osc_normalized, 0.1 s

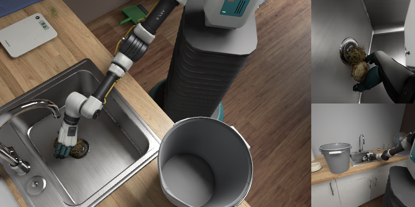R 535 -625 771, 13 -58 -80, 94 34 -10, 87, tips 15 -5 124, 21 94 127, 4 99 125, -12 100 122, -28 99 105. Camera 900 -303 1956, -46 5 -89, -8 99 9

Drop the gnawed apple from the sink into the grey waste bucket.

[0.000, 0.000, 0.000, 0.000, 0.000, 0.000, -0.80, 0.000, 0.000, 0.000, 0.000, 0.000, 0.000, 0.000, 0.000, 0.000, 0.000, 0.000, 0.000, 0.000, 0.000, 0.000]
